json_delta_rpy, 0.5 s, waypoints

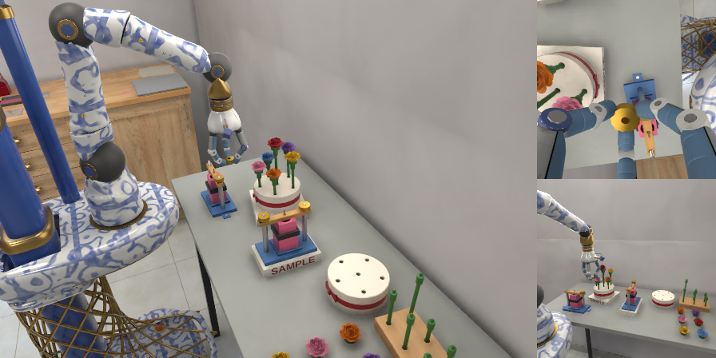R 375 -98 211, 0 -1 -100, -72 70 -1, 23, tips 0 -21 146, 16 9 145, -17 10 146. Base. Camera 77 -1016 735, 35 77 -53, 90 -44 -5

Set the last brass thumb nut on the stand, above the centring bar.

{"arm": {"position": {"x": -15.7, "y": 132.5, "z": -23.4}, "rotation": {"roll": 0.4, "pitch": 0.3, "yaw": 31.6}, "grip": 0.06, "thumb": {"thumb_x": 0.0, "thumb_y": 14.0, "thumb_z": -6.5}, "index": {"index_x": -13.4, "index_y": -8.6, "index_z": -7.0}, "middle": {"middle_x": 16.4, "middle_y": -11.4, "middle_z": -9.0}}}
